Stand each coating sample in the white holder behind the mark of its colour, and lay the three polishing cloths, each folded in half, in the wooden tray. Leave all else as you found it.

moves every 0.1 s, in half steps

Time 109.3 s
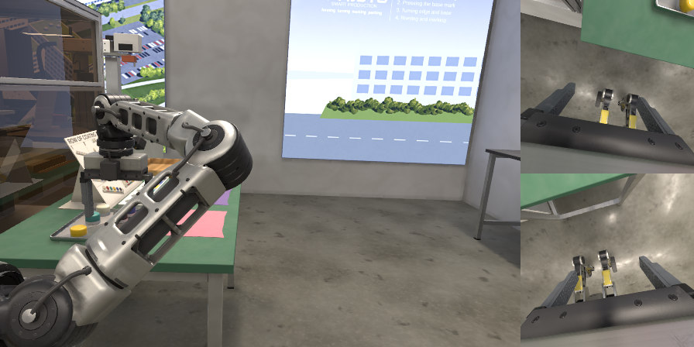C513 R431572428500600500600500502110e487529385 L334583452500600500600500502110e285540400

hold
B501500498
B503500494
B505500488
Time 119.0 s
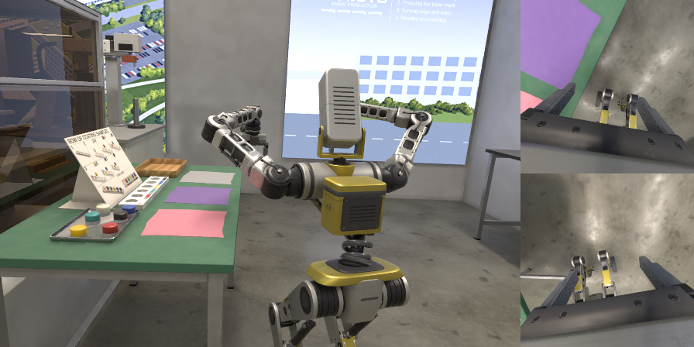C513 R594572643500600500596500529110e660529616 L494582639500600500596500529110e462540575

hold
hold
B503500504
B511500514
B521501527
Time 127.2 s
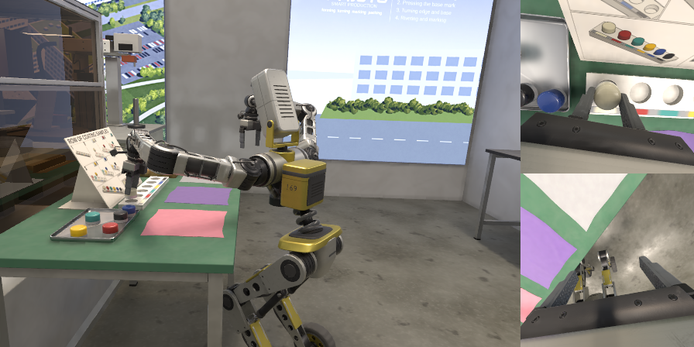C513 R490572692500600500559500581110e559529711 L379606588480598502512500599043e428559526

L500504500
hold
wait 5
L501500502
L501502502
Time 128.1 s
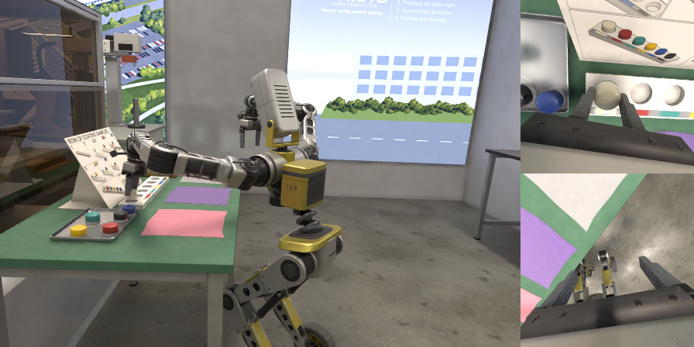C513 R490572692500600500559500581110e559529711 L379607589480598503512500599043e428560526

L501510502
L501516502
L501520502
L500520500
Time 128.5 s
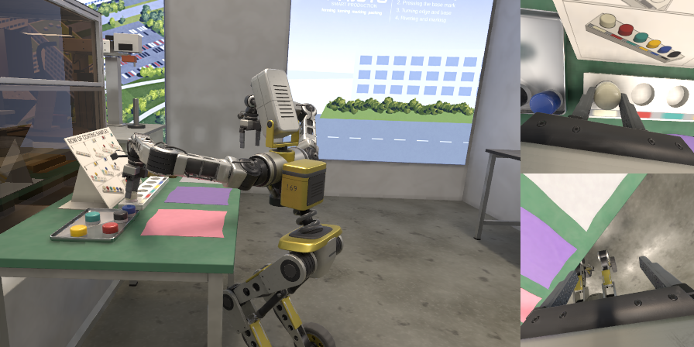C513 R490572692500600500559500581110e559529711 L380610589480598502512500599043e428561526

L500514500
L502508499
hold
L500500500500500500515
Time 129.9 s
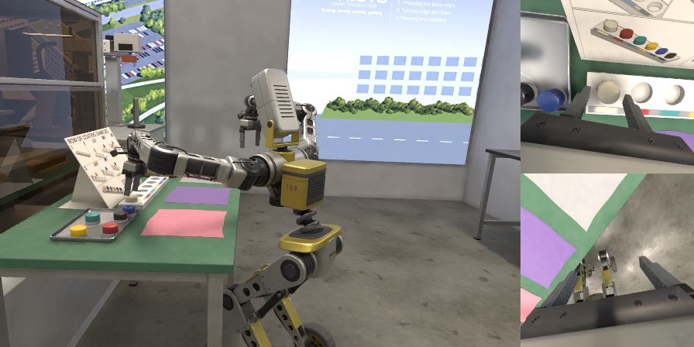C513 R490572692500600500559500581110e559529711 L380605587480598502510500599058e428560525

L505460450500486500500
L510478424499480498500
L513494406499476498500
L513502398500474500500
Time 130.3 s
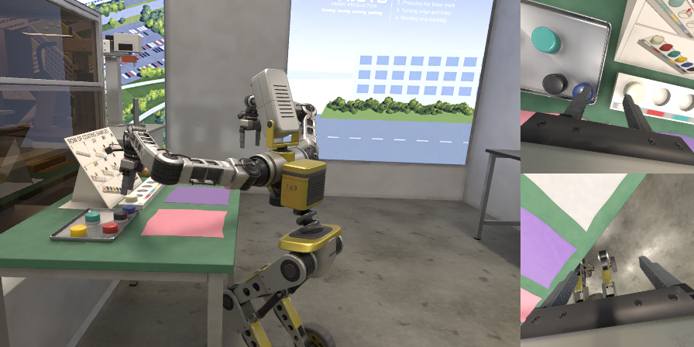C513 R490572692500600500559500581110e559529711 L382601573481598500497500600058e434565516

L514502396500474500503
L514502396499474498500
L514502396499474498500
L514502396499474498500
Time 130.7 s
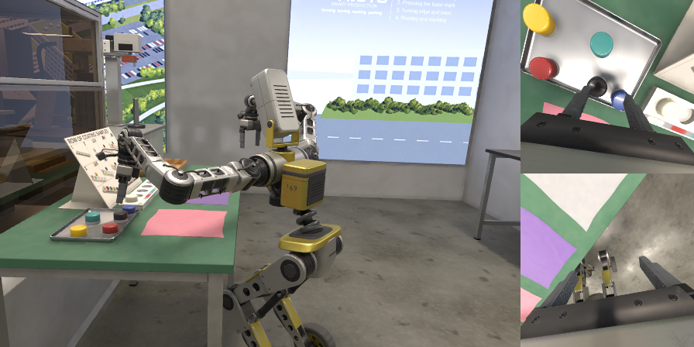C513 R490572692500600500559500581110e559529711 L385601550481598496477499597061e443575505

L513502394498472501500
L513502394498472501500e538546477
L513504398498474501500e533538482
L510504409498478501500e533520482
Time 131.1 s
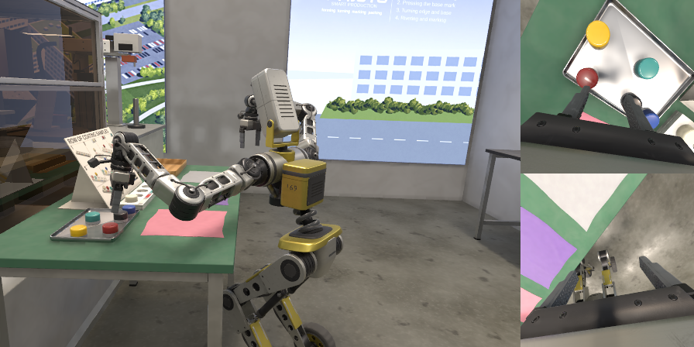C513 R490572692500600500559500581110e559529711 L388602527482598493458499591061e452585500

L510502424497482499500e532506483
L506500452498488501500e515498491
L502500476500494500500
hold
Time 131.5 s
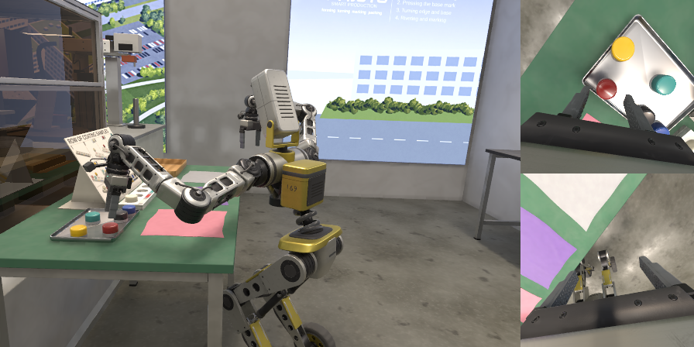C513 R490572692500600500559500581110e559530711 L390602515483598490449500586061e456586497

hold
hold
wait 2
L500504500
L498510501
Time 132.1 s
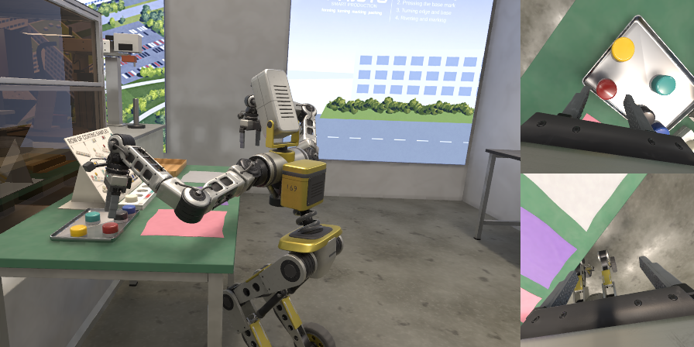C513 R490572692500600500559500581110e559530711 L389602515483598490449500586061e456586497

L498526501e515498493
L498540501e522494489
L500546500e522496489
L500542500e516502492
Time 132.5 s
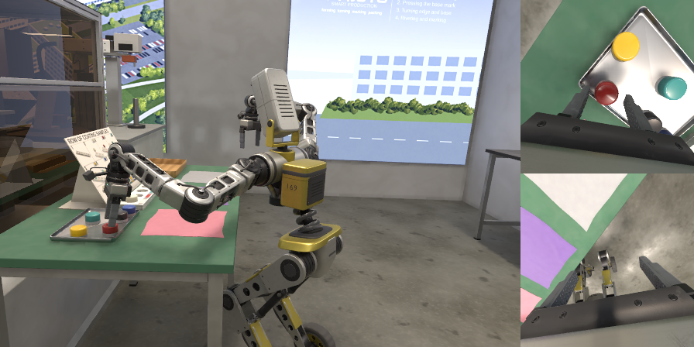C513 R490572692500600500559500581110e559529711 L389610515483598490449500586061e460585496

L500528500
L500514500
L500506500
hold
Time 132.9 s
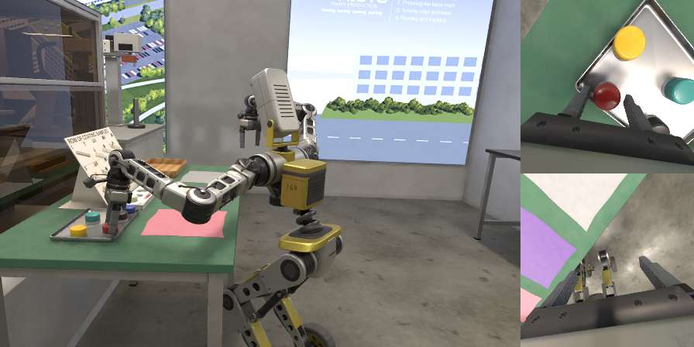C513 R490572692500600500559500581110e559529711 L389614515483598490449500586061e461586495

hold
hold
L500498500500498500460
L500500500500498500460
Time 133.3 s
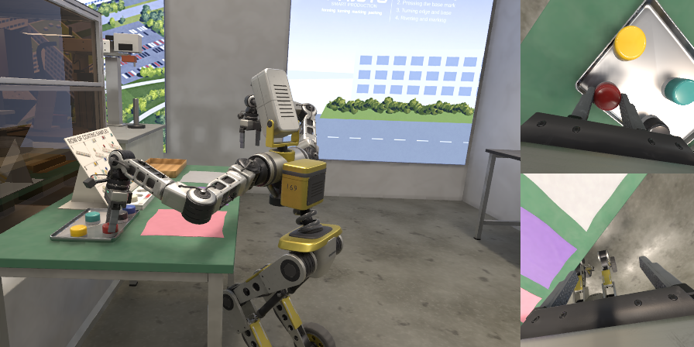C513 R490572692500600500559500581110e559529711 L389614515483598490449500586044e461586495

L500500500500500500460
L500500500500502500490
L500498500500500500490
L500492500500500500490
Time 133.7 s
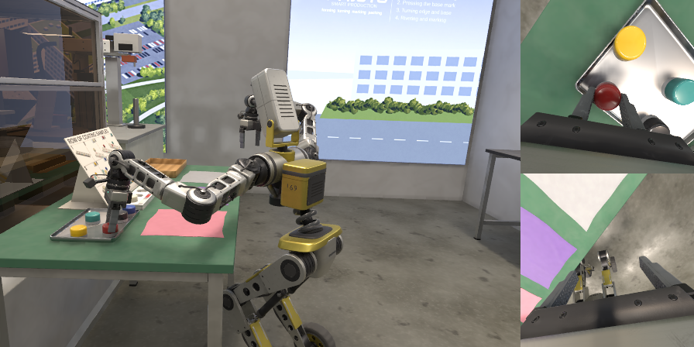C513 R490572692500600500559500581110e559529711 L389614515483598490449500586044e461585495

L498476501
L499454503
L500440507
L499436517500504500500
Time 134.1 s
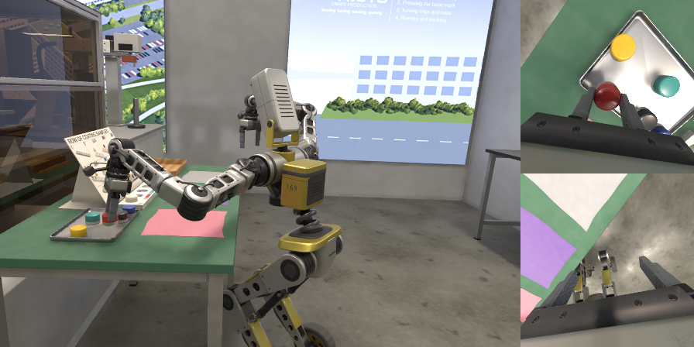C513 R490572692500600500559500581110e559529711 L389606516483598490449500586044e458584496

L496448543500510500500
L492468571499518498500
L490486591499522498500
L490496602500526500500
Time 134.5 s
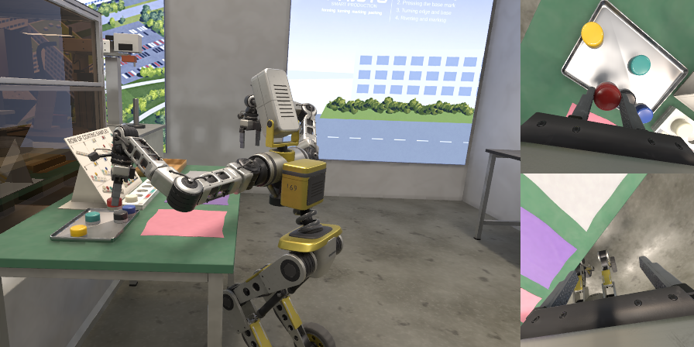C513 R490572692500600500559500581110e559529711 L387598530483598492460501592044e450579500

L490500607502526499500
L490500607502526499500
L490500607502528499500
L490498607502528499500
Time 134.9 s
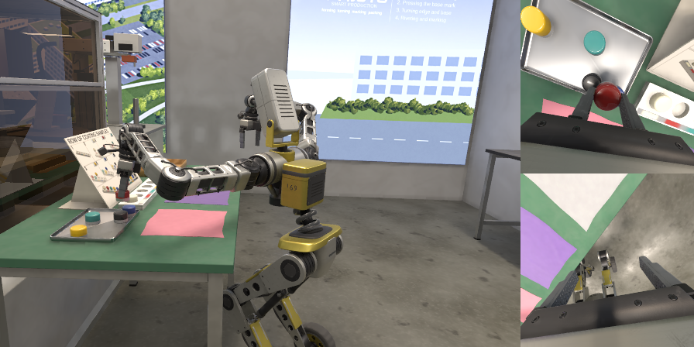C513 R490572692500600500559500581110e559529711 L385598556482598496482500598044e440573508

L487498606500526500500
L487498606501526502500
L489498605501526502500
L489498605501526502500e462470561
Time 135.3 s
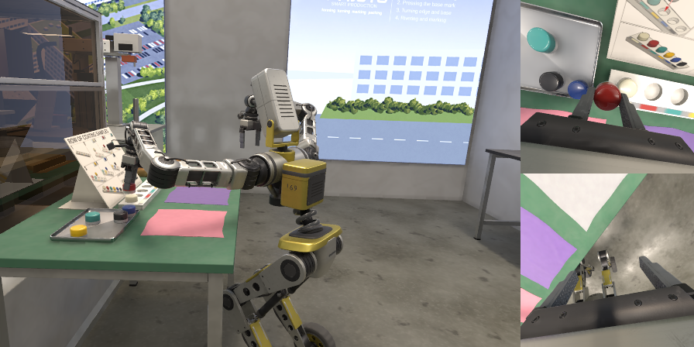C513 R490572692500600500559500581110e559529711 L382598580482598500502500600044e430568520

L490500607501526502500e463472567
L489498605501526502500
L490506595501524502500
L491516581501520502500
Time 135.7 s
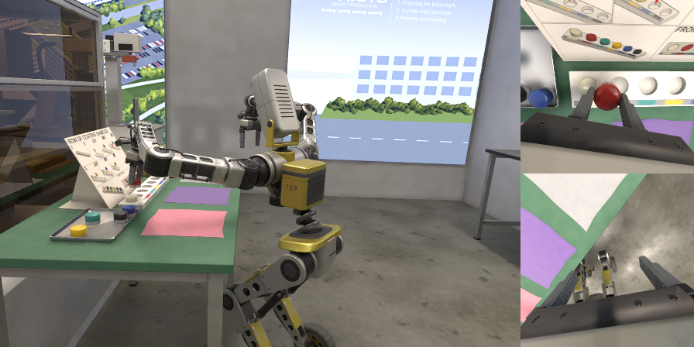C513 R490572692500600500559500581110e559529711 L380599602481598504521500598044e422563536

L494526555501516502500
L497536530
L499534510
L500520500
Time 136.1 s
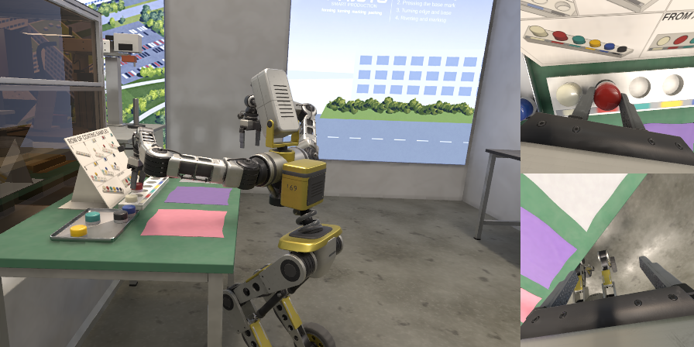C513 R490572692500600500559500581110e559529711 L379606608481598505526500597044e420565541

L499508498
L500502500
hold
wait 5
L500500500
